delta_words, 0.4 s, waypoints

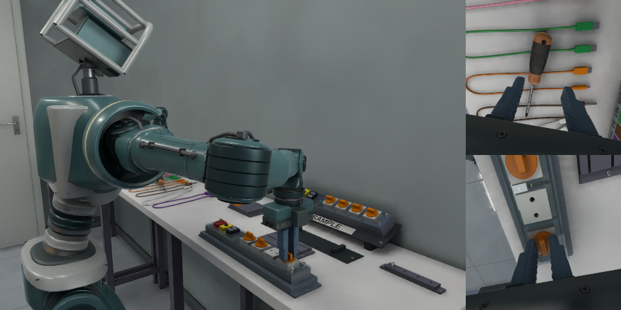R 120 371 767, 0 100 0, 82 0 57, 17. L -328 324 1632, 1 100 0, 95 -1 31, 50. Base. Camera 1288, 0 18 98, 100 1 0

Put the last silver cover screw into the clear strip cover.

R right 10 up 29 away 2 L right 0 tipaway 0 B500500500
